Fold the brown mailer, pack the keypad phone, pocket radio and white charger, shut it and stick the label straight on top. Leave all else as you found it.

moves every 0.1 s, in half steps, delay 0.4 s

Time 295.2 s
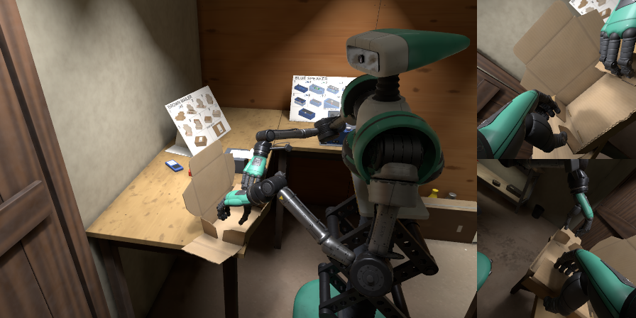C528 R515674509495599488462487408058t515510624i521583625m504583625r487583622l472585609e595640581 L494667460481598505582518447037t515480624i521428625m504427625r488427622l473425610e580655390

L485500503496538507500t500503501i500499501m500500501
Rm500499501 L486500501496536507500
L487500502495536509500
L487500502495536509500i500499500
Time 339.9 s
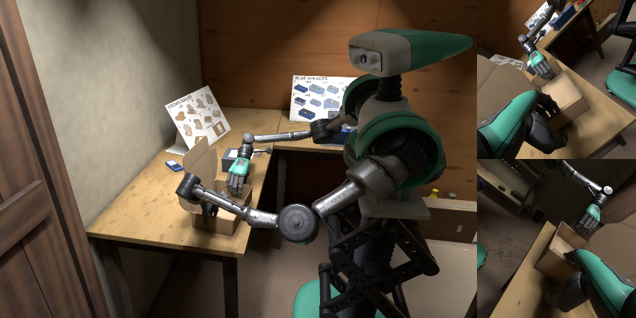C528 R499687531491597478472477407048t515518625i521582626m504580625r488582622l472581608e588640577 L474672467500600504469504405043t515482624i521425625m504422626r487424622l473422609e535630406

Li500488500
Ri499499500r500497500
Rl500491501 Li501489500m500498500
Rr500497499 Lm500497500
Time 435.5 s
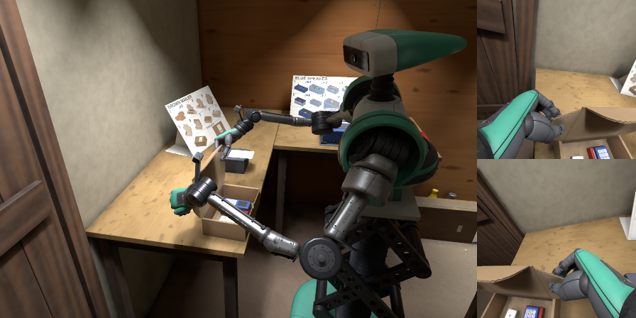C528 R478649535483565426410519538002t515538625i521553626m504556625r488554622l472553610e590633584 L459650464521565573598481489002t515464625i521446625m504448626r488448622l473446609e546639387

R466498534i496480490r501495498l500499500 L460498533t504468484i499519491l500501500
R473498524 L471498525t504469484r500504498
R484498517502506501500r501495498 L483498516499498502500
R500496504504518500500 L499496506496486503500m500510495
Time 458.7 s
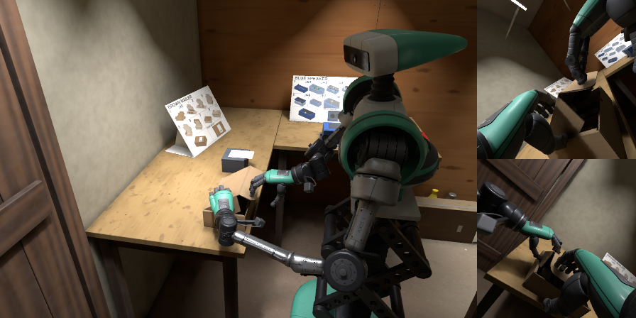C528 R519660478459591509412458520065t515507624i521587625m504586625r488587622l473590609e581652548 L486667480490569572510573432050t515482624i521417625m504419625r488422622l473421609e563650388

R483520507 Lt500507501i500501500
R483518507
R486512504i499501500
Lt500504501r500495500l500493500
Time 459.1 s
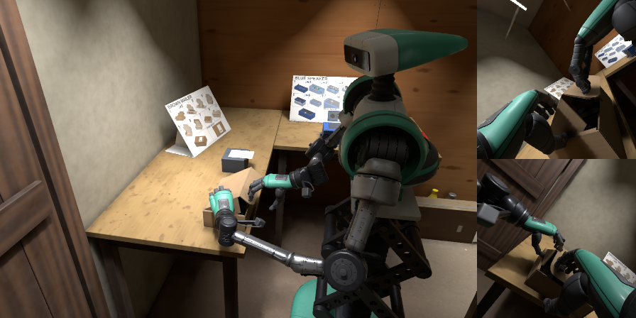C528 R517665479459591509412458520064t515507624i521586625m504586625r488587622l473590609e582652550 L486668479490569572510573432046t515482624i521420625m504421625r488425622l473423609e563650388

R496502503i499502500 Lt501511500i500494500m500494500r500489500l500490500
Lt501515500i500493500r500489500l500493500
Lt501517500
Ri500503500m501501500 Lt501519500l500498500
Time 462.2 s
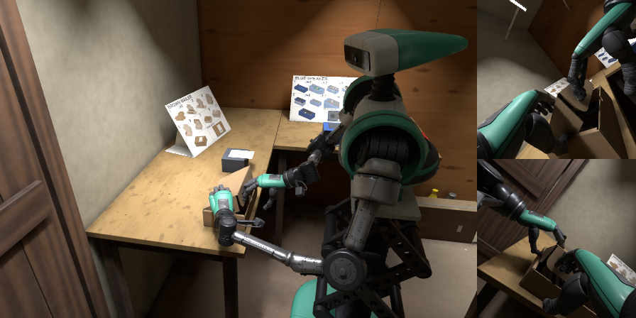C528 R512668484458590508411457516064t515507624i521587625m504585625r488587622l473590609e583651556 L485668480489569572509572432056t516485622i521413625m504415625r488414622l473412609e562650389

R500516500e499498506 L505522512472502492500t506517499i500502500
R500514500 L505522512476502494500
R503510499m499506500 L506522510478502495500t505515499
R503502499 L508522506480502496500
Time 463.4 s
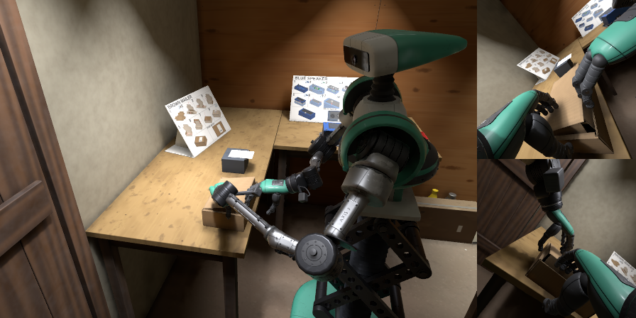C528 R515673484458591508411458516067t515507624i521587625m504590626r488587622l473590609e585652557 L486672484496596528513528405068t518497623i521414626m504415625r488414622l473412609e544638386

R523468567e526470566 L504506509476504498500i501500500
R510482540500500500500m500499500e516482538 L504506509476504498500t501496500i500499500
L504508509479504498500t501496500i500498500
L503508506483502498500m500499501
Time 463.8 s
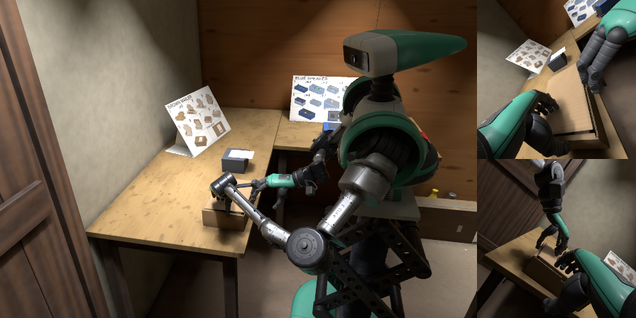C528 R521669487458591508411458516067t515507624i521587625m504590625r488587622l473590609e589652562 L486673485498599516512516402064t515495624i521417626m504415625r488414622l473412609e540636390

L504512502488502498500t501499500i500496500
L502514501491502500500t501502500i501495500
R499500502 L503514499i501494500m501498501
L503514499496500498500t500502500i501493500m501497501
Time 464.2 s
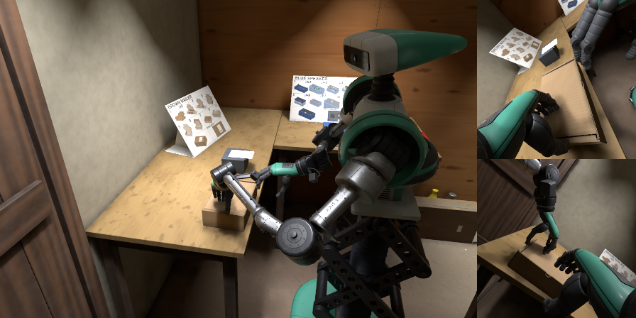C528 R525664498458591508411458516065t515507624i521587625m504587625r488587622l473590609e593648570 L487673486499600500510500400061t514492624i521418625m504415625r488414622l473412609e535634396

hold
Li501492500
Lm501497502
Li500492501
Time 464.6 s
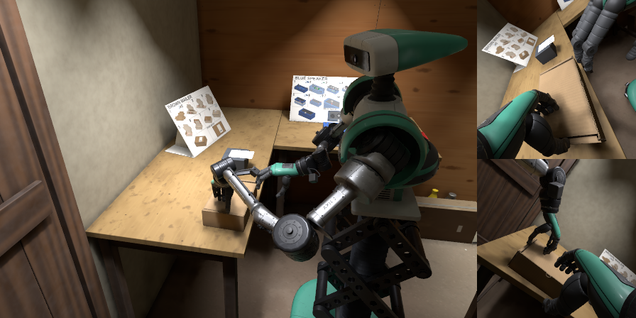C528 R525664497458591508411458516065t515507624i521587625m504587625r488587622l473590609e592648570 L487672486499600493509493401060t515491624i521418625m504416625r488414622l473412609e533633397

Lm501496502
R497500501
hold
R496500503
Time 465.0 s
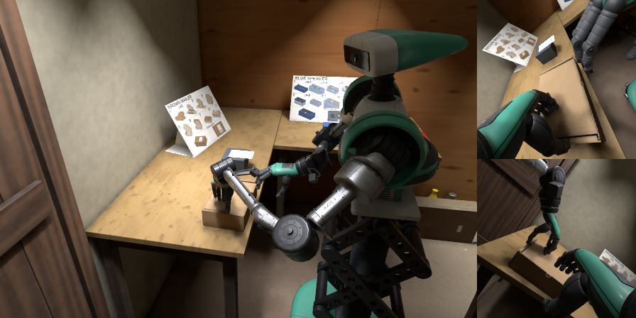C528 R525664497458591508411458516065t515507624i521587625m504587625r488587622l473590609e592648570 L487672486499600493509493401061t515492624i522416625m504415625r488414622l473412609e533633397

Li499494499m501496501
hold
R496502503t500502500i500498500m500498500r500499500 Lt500498500i499495499m500499501r500502500l500501500
R486502526502500505500t500508500i500492500m500493500r500493500l500494500 L503506499504500497500t500492500i500505500m500507500r500507500l500507500
R471502557502500513500t500513500i500487500m500488500r500488500l500489500 L502492496512500499500t500488500i500512500m500512500r500512500l500511500
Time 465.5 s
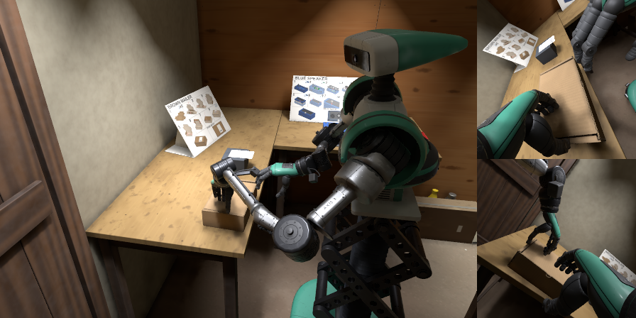C528 R525664497458591508411458516065t515507624i521587625m504587625r488587622l473590609e592648570 L487672486499600494509494401063t515492624i521414626m504415625r488414622l473412609e533633397

R462500584503500520500t500512500i500488500m500488500r500488500l500490500 L502474496512500499500t500488500m500512500r500512500l499511500
R460500596504500522500t500511500i500490500m500489500r500489500l499490500 L499458497t500490500i500512500m500512500r500512500l499510500
R469502604505500525500t501505500i500497500m500499500r500495500e551440570 L481464476500498500500t500491500i500512500m500507500r500507500l500510500
R482502609505502525500t500498500m500499500r500499500l500501500e558436565 L457476449500494500500t500492500i500512500m500505500r500505500l500504500
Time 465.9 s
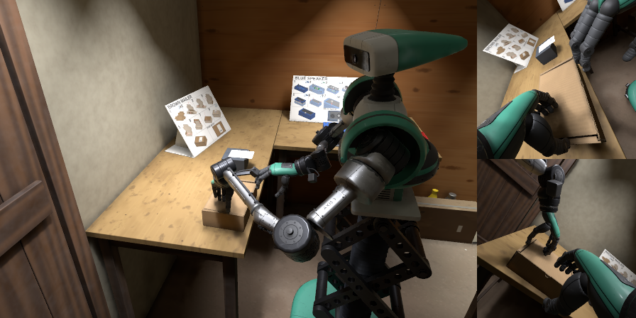C528 R523664499457590508411456516061t515509624i521585625m504585625r488585622l473588609e593647572 L487672487500600495509495401062t515490624i521411625m504416625r488416622l473414610e534634397

R500502609504502522500t500501500i500498500m500498500r500499500l500498500e569434558 L441484432500490500500t500497500i500505500m500504500r500504500l500505500
R516502609504502522500t501508498i500495499m500496499e574430549 L439486431498490499500i500501500m500501500
R525502609504500522500t500501500i500499500m500499500l500501500e571428541 L450486441498492499500t500496499i500503499m500503499
R533504608504500522500t500503500i500499500m500499500l500498500e567428532 L461488454500494500500t500499500i500501500m500501500
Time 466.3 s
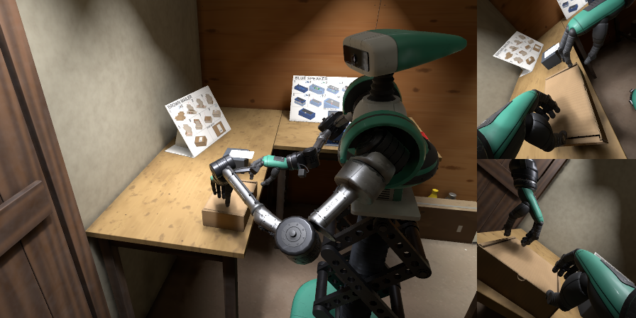C528 R515664519443582511420442514034t515522624i521571625m504572625r488572622l472575610e603636587 L486666485500600500509500400033t515477624i521427625m504431625r488430622l472428610e534632394

R534504609505502521500t500510498i500495499m500496499e556432523 L477494472500496500500t500497500i500502500m500501500
R533502607505502521500t500501500i499500500m500499500 Lt500493498i500503499m500502499
R533504607504502522500t500497500i500501500 Lt499500500i500501500m500501500
R531504607504502522500t500493502 Lt500501500m500500501
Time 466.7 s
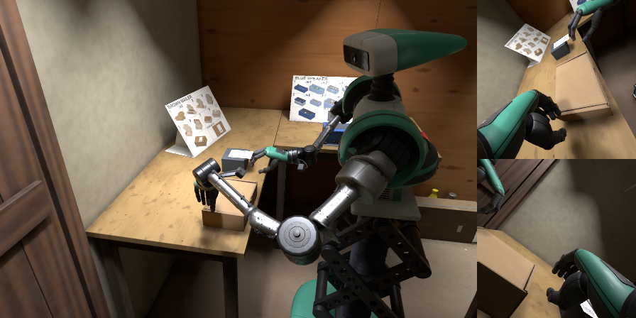C528 R517664543430571514431429513028t516526623i521569625m504570625r488571622l472574610e618621598 L474662471500600500516500401024t515473624i521433625m504434625r488434622l472433610e534628389

R519514603503500520500t500496501 Lt500504501m500499501
R502526594502500517500
R481536565501502510500
R463542530
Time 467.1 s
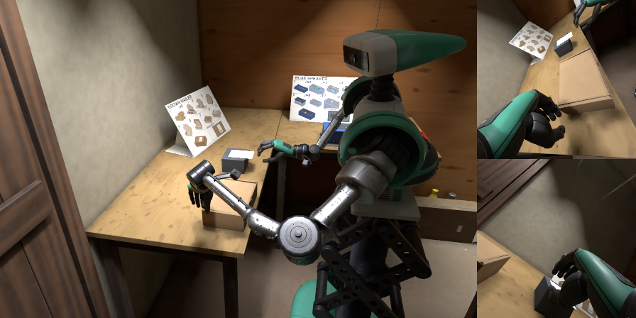C528 R524664566420558517443418511026t515528623i521568625m504569625r488571622l472572610e629608601 L471662467500600500518500402016t515467623i521437625m504436625r488434622l472433610e534627388

R468530508
R487512502
hold
hold
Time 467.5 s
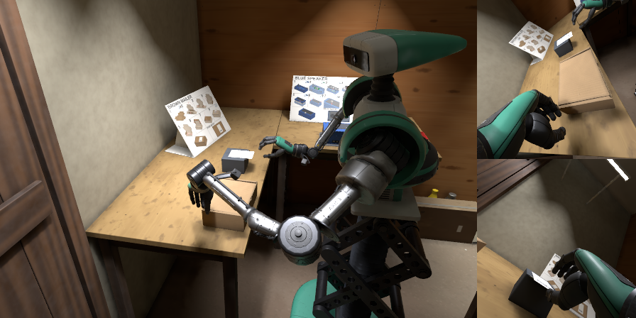C528 R524668585414547517453412509031t515524624i521569625m504570625r488571622l472572610e629607601 L471661467500600500518500402021t515471624i521435625m504435626r488434622l472433610e534627388

L500500500
hold
hold
R501498498 L497502501
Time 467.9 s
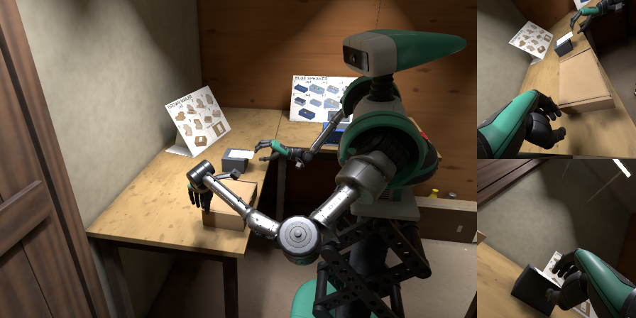C528 R520672587414547518454412509031t515524624i521569625m504570625r488571622l472572610e627612601 L471662467500600500518500402021t515471624i521435625m504435626r488434622l472433610e534627388

hold
hold
hold
R480504503t500505500i500497500m500496500r500495500l500495500
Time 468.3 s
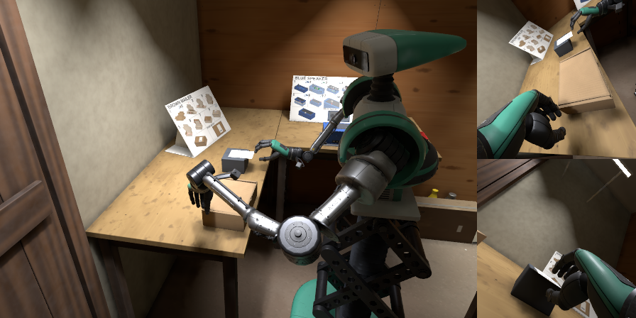C528 R520672587414548518453412510031t515524624i521569625m504570625r488571622l472572610e627612601 L471662467500600500518500402021t515471624i521435625m504435626r488434622l472433610e534627388

R462508507m500495500
R457508509t500505500i500497500r500495500l500495500
R464504508t500505500i500497500m500495500r500494500l501494500
R479502505t500504500i500497500m500495500r500495500l501494500
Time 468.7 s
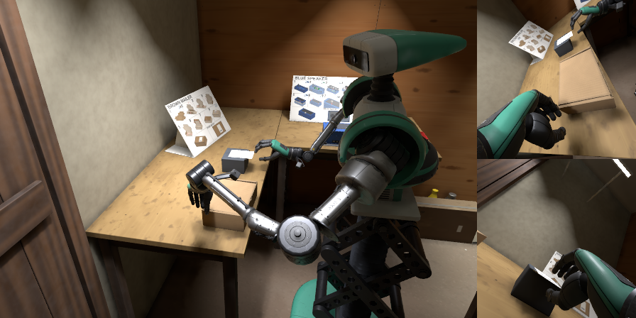C528 R520672587414548518453412510031t515524624i521569625m504570625r488571622l472572610e627612601 L471662467500600500518500402021t515471624i521435625m504435626r488434622l472433610e534628389

R492500502t500504500i500497500m500495500r500494500l500494500
Rt500504500i500497500m500495500r500494500l500494500
R498498499t500504500i500497500m500495500r500494500l500494500
Rt500504500i500497500m500495500r500494500l500494500
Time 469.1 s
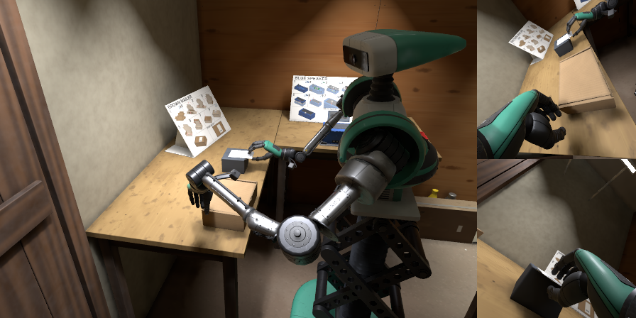C528 R512674588414547518454412510019t515530624i521565625m504564625r488563622l472565610e623616600 L471662467500600500518500402021t515471624i521435625m504435626r488434622l472433610e534628389

Rt500505500i500496500m500495500r500494500l500495499
Rt500505500m500495500
Rt500505500i500496501m500500499
Rt500500499i500496500m500501499r500499499
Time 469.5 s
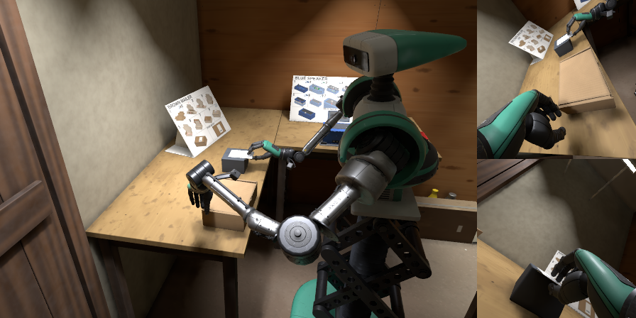C528 R511674589414547518454412510011t515534624i521562625m504558625r488557622l472558610e622617599 L471662467500600500518500402021t515471624i521435625m504435626r488434622l472433610e534627389

Rt500500499i500495500
Ri500494499
Ri500497500
R500492500t501514496i499494498m500497499r500498499
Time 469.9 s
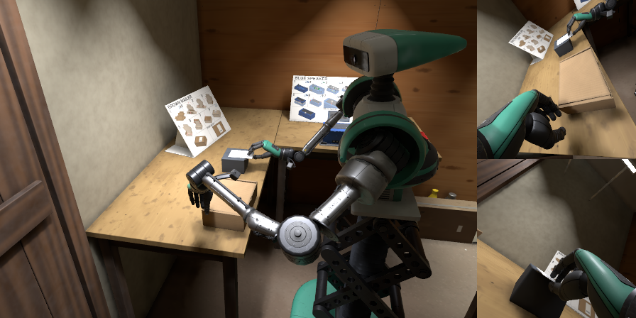C528 R511674588414547518454412510003t515538625i521558626m504555626r487553623l472553609e622617599 L471662467500600500518500402021t515471624i521435625m504435626r488434622l472433610e534627389

R497484501t503527488i499488494m500494497r501496499
R492472502t504535482i498483491m501491496r501495498
R486460504t504530484i499483491r501494497
R485448503i500482491m501492496r501493497l500499500
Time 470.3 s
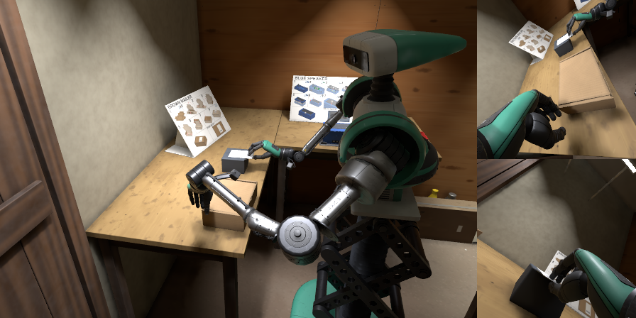C528 R511674588414547518454412510003t515537624i521555626m504556625r487553622l472553609e622617599 L471662467500600500518500402021t515471624i521435625m504435626r488434622l472433610e534627389

R486436504499500502500i503481491m500491495r501495498
R495428502t504526486i503479490r500499500
R505426498t503525486
R518434496
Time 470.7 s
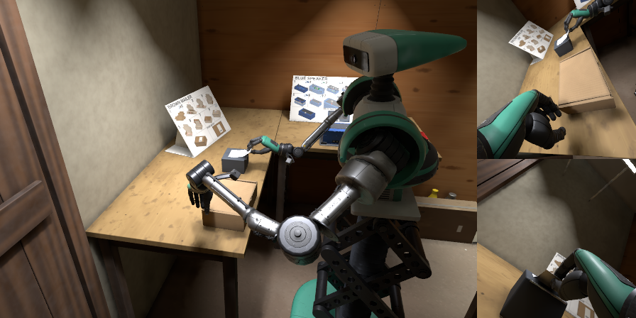C528 R509667589414548518453412509000t515545622i516554625m505554624r488550620l472553609e623614600 L471662467500600500518500402021t515471624i521435625m504435626r488434622l472433610e534628389

R524446493
R518468496t500525486i498480490
hold
hold
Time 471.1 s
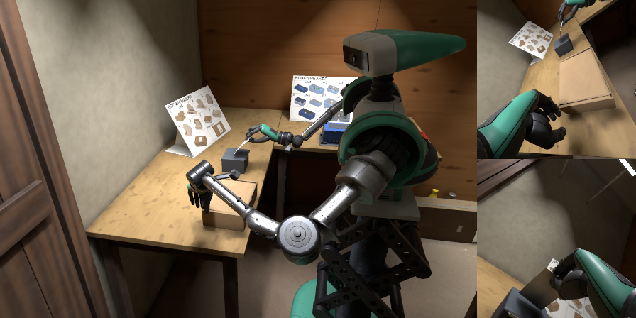C528 R509652589414547518454412510000t518545622i521555625m504554624r488547620l472552609e627606602 L471662467500600500518500402021t515471624i521435625m504435626r488434622l472433610e534628389

hold
R491500459 L501500503
R482498415 L502500508
R475498394t498525487i496481491m501491496 L503502511
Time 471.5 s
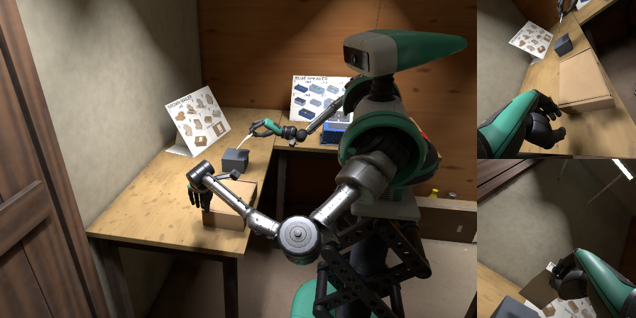C528 R512646588414547518454412510000t518545622i523554625m504554624r488547620l472552609e631599603 L471662467500600500518500402021t515471624i521435625m504435626r488434622l472433610e534627389

R475500394502502501500e452558492 L504504514
R475500394 L505504516
R475498394 L504502518
R477500395i497480490m500490494 L506504519
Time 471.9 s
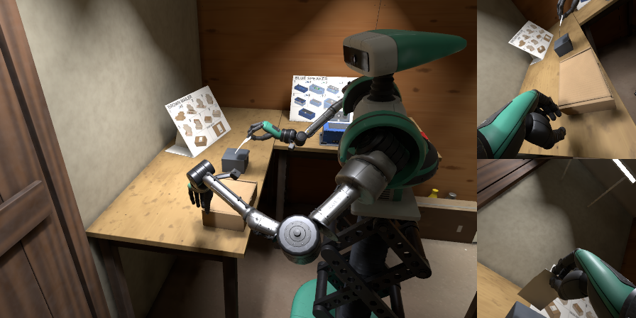C528 R509646577414547518454412510000t518545622i523554625m504554624r488547620l472552609e628603602 L471662468500600500518500402021t515471624i521435625m504435626r488434622l472433610e534628389

R477498395500502500500 L506504519
R475500394 L506504519
R475500394e434566446 L504502518
R477500395500500500500t498524487i499479489m501491495e432558441 L503502515
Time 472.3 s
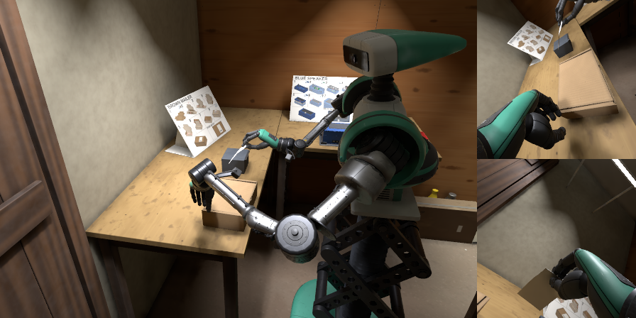C528 R504646554414547519454412510000t518545622i523554625m505554625r488547620l472552609e617617599 L472663472500600500518500402021t515471624i521435625m504435626r488434622l472433610e533628391

R477498395e434556433 L504502514
R477498395e439552424 L505502512
R477500399500502500500e442544421 L503502511
R483512423e458532434 L501500510
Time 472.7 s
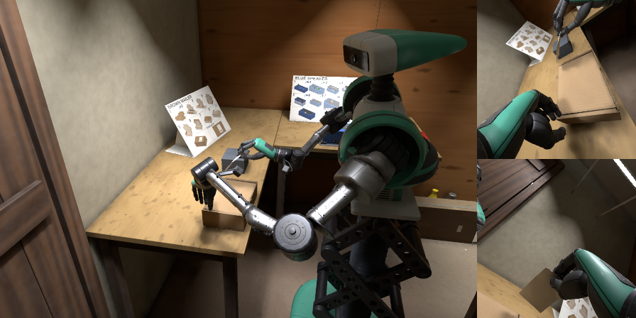C528 R499646531414547520454412510000t517546622i520555625m504553624r488547620l472552609e604633589 L473664476500600500518500402021t515471624i521435625m504435626r488434622l472433610e532629393

R491524450e478520456 L502502508
R497518476
hold
Rt496524487i497480490
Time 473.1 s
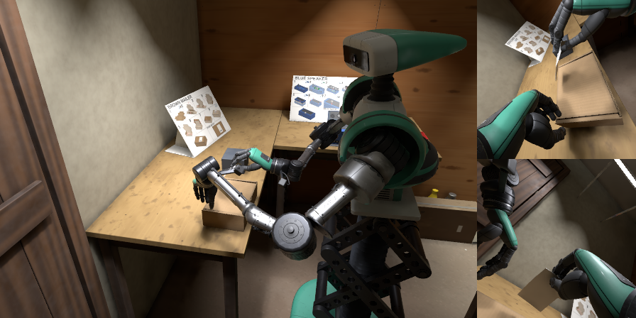C528 R494647510414547522454412511000t518545622i522554625m505554624r488547620l472552609e590644574 L474665478500600500518500402021t515471624i521435625m504435626r488434622l472433610e532630395

hold
hold
hold
L500498500
